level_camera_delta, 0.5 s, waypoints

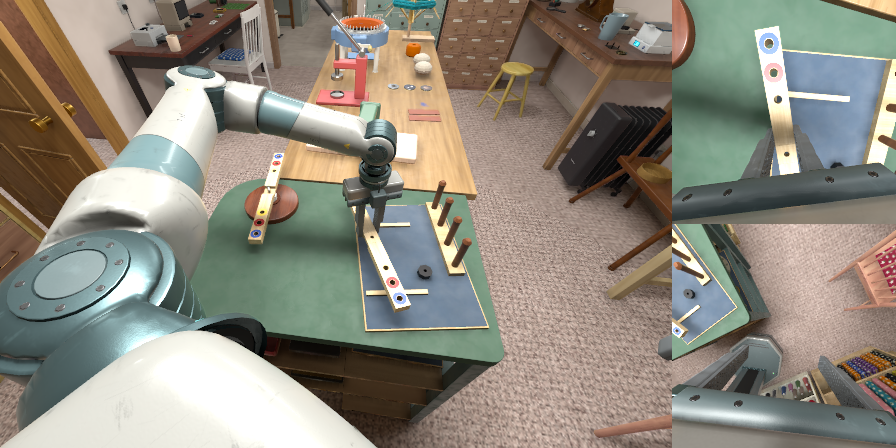R 447 350 74, 0 100 0, 75 0 -66, 128. L 81 570 496, 0 100 1, 97 0 25, 33. Base. Head 41 48. Camera 646, 0 74 67, 100 0 0

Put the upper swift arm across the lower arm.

R499500500500500500500 L340465586499427500467 B500500500
